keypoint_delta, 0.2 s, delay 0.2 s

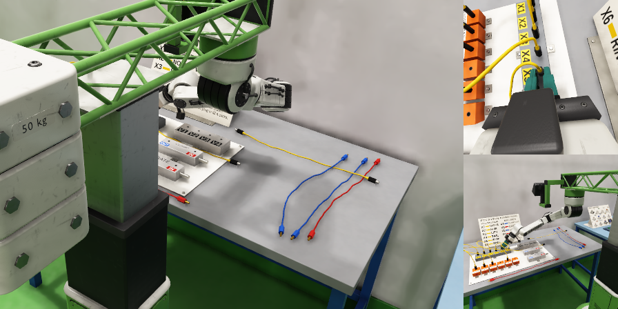R -235 897 1735, -63 68 37, 51 0 86, 15. Base. Camera 1813, 4 53 85, 100 -8 0

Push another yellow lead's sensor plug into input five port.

R500509500507501513493501488 B500500500
